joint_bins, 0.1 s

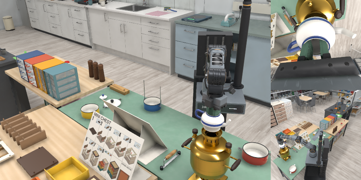R joints 3 45 48 0 87 -143, 644 -28 1133, 0 -1 -100, 64 77 0, 21. Torso joints 539. Base. Camera 1752 -111 1816, -87 -21 -45, -21 98 -6

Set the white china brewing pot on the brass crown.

128 129 130 128 126 128 60 128 128 128 128
